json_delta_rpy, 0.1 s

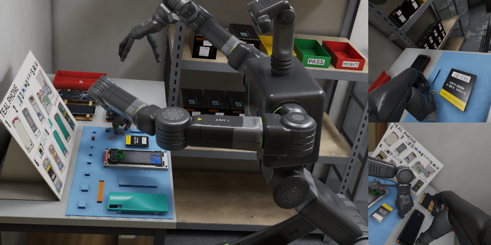R 451 -225 253, 0 0 -100, 100 0 0, 96, tips 15 -12 123, 21 106 124, 4 106 125, -13 107 122, -28 104 102. L 498 -157 7, 0 0 -100, 55 83 0, 6, tips 17 -32 106, 18 -62 108, 7 -44 74, -10 -40 66, -22 -40 59. Base. Camera 548 1324 886, -15 -86 -48, -99 11 11

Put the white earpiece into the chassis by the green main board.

{"left": {"position": {"x": 0.1, "y": 0.3, "z": -1.9}}}
